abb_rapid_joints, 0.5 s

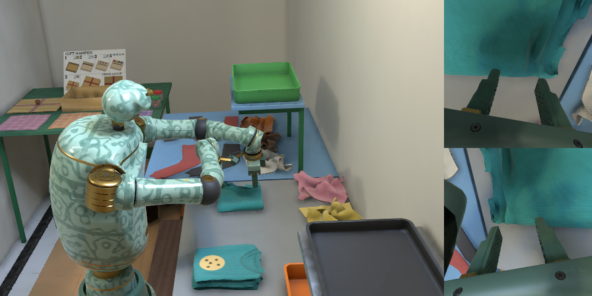R joints 89 -13 -88 84 83 -78 122, 427 247 95, 21 49 -85, 4 -87 -49, 44. L joints 84 36 -71 93 119 -141 -76, 557 250 89, 5 27 -96, 0 96 27, 47. Torso joints 245. Base. Camera 464 -1587 1027, -1 92 -40, 100 0 -5
T_ROB_R: MoveAbsJ [89.4,-12.9,-87.6,83.8,82.8,-78.2,121.9], vmax, fine, tool0;
T_ROB_R: g_MoveTo 44.0;
T_ROB_L: MoveAbsJ [84.2,36.3,-70.8,92.8,118.8,-141.3,-75.7], vmax, fine, tool0;
T_ROB_L: g_MoveTo 46.6;
Set_torso [245.5];
Set_base [0.0,0.0,0.0];

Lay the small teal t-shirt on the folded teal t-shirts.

T_ROB_R: MoveAbsJ [94.9,-5.1,-91.8,93.8,94.8,-90.6,128.5], vmax, fine, tool0;
T_ROB_R: g_MoveTo 48.0;
T_ROB_L: MoveAbsJ [86.7,23.3,-75.6,85.7,122.4,-141.7,-67.4], vmax, fine, tool0;
Set_base [-0.1,-0.1,0.0];
